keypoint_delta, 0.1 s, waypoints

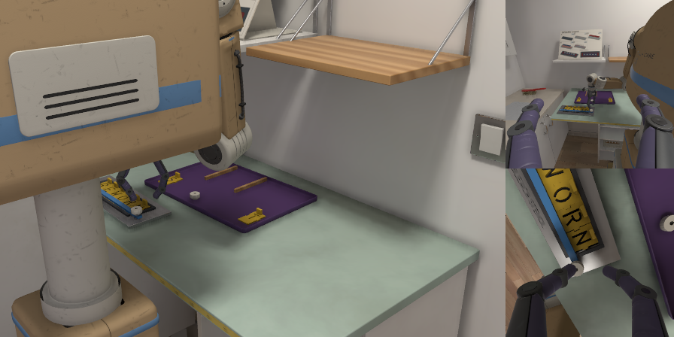R -256 549 1224, -2 100 4, 96 1 28, 36, tips 0 -27 146, 0 26 147. L -619 169 828, 67 7 74, 75 -2 -67, 126, tips 0 75 146, 0 -74 147. Base. Camera 614, 0 37 93, 100 1 0

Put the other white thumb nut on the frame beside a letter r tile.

R576503566490499510499500508t500501500i500501500 L501500499499500501499500501 B500500500
